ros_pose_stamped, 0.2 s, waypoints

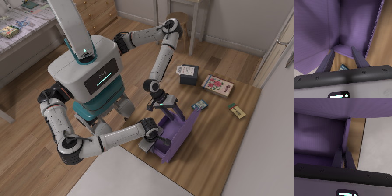R 492 -76 814, 0 -1 -100, -1 -100 1, 9. L 511 126 872, 52 12 -84, -82 -19 -54, 62. Base. Camera 739 -297 1728, -43 41 -81, 78 62 -10
right_pose: {position: {x: 0.4918, y: -0.0758, z: 0.8137}, orientation: {x: 1.000, y: -0.007, z: 0.001, w: 0.007}}
right_gripper: {position: 0.0088}
left_pose: {position: {x: 0.5110, y: 0.1261, z: 0.8723}, orientation: {x: -0.753, y: 0.596, z: -0.174, w: 0.219}}
left_gripper: {position: 0.0617}
base: {forward: 0.0000, left: 0.0000, turn_left: 0.000}

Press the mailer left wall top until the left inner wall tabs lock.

right_pose: {position: {x: 0.4955, y: -0.0758, z: 0.8368}, orientation: {x: 1.000, y: -0.007, z: -0.001, w: 0.005}}
right_gripper: {position: 0.0221}
left_pose: {position: {x: 0.5103, y: 0.1279, z: 0.8834}, orientation: {x: -0.799, y: 0.555, z: -0.137, w: 0.186}}
base: {forward: -0.0001, left: 0.0000, turn_left: 0.000}
